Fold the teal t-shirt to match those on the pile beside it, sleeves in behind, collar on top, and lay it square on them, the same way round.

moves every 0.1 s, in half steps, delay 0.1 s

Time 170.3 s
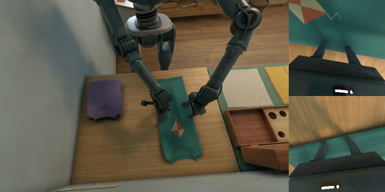C565 R515687311500600500489500599061e473620372 L555687315486599498489500599061e593593372

L500508500
hold
R500506500
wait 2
L500504500
hold
L500504500
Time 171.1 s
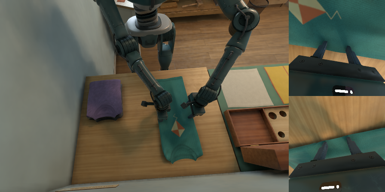C565 R515688311500600500489500599061e474619372 L555689315486599498489500599061e592594372

hold
hold
R500506500500500500494 L500504500500500500494
hold
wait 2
R498506502500500500495 L500502500502500500495
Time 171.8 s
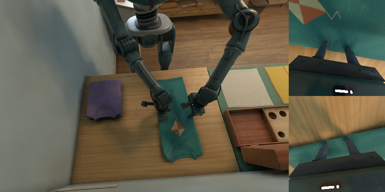C565 R515688310500600500489500599055e474619372 L555689315486599498489501599055e592594372

hold
L500502500500500500500
hold
L500502498
R498506500502500500495 L500502498500500500496
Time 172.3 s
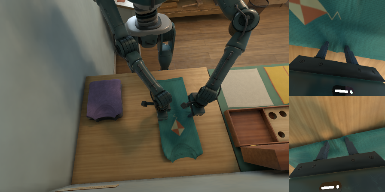C565 R515688310500600499489501599050e474620372 L555689315486599498489500599050e592594372

hold
hold
hold
R498506502500500502496 L500502500500500500495
hold
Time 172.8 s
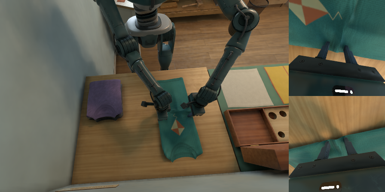C565 R515688310500600500489500599042e474619372 L555689315486599498489500599042e592594372

hold
hold
R498506502500500500494 L500502500500500500495
hold
hold
hold
